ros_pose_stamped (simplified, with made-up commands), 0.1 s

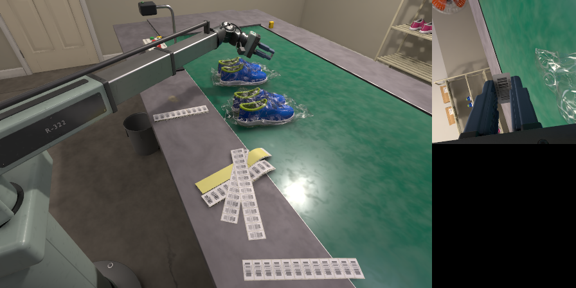R 1055 383 928, 79 -49 -38, -35 15 -92, 19. Camera 409 -478 1339, 30 68 -67, 91 -40 1
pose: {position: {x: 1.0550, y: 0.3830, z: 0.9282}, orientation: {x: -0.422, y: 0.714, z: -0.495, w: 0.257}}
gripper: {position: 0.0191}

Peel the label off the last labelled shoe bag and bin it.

pose: {position: {x: 0.9870, y: 0.3972, z: 0.9497}, orientation: {x: -0.485, y: 0.742, z: -0.409, w: 0.216}}
gripper: {position: 0.0138}
